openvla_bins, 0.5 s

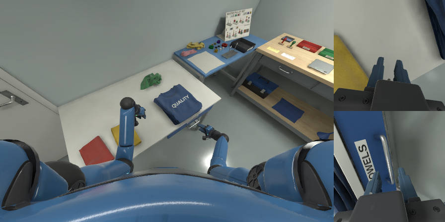R 291 143 974, -47 -24 85, 34 84 42, 36. L -176 41 801, 15 35 92, 99 -4 -14, 24. Base. Head 0 57. Camera 1632, 0 -54 -84

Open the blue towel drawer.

119 124 143 128 128 128 97 128 128 128 128 128 128 64 128 128 128 128 128
